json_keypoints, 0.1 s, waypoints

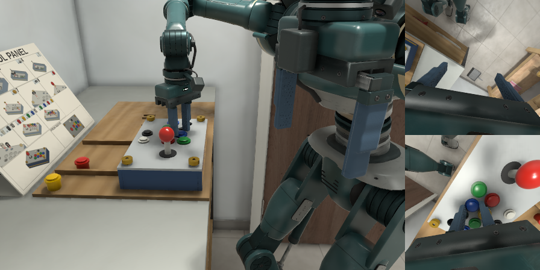R 369 -165 86, 0 1 -100, 87 49 0, 31. L 335 289 256, 0 0 -100, 0 100 0, 110. Base. Camera 546 537 401, -29 -86 -42, -95 32 -1
{"right": {"points": [368.7, -166.2, 206.1, 346.5, -177.4, 86.0, 390.7, -152.9, 86.2]}, "left": {"points": [334.9, 289.5, 375.9, 334.9, 354.4, 255.9, 334.9, 224.4, 255.9]}, "base": [0.0, 0.0, 0.000]}

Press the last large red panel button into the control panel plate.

{"right": {"points": [422.3, -168.5, 222.1, 397.0, -175.9, 102.0, 447.7, -159.0, 102.2]}, "left": {"points": [334.9, 289.5, 375.7, 334.9, 354.5, 255.7, 334.9, 224.5, 255.7]}, "base": [0.3, -0.3, 0.001]}
